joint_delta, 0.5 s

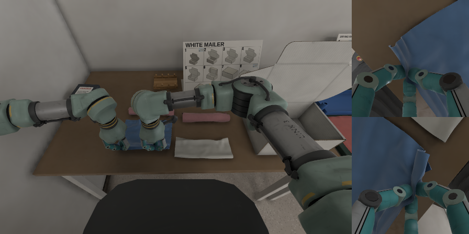R joints 80 1 -98 93 110 -100 -55, 414 85 70, 0 0 -100, -100 1 0, 5, tips 0 -6 145, 10 8 147, -11 8 148. L joints 76 49 -93 119 -136 99 41, 414 223 71, 0 0 -100, 100 -1 0, 5, tips 0 5 145, 10 -8 147, -10 -7 147. Torso joints 394. Base. Head 0 50. Camera 104 2 624, 64 0 -77, 0 -100 0

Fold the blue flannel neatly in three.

R469499480537480518534495t500505497i500498500m500498499 L459513488538482490533495t500496498i500501499m500501499 B500500500
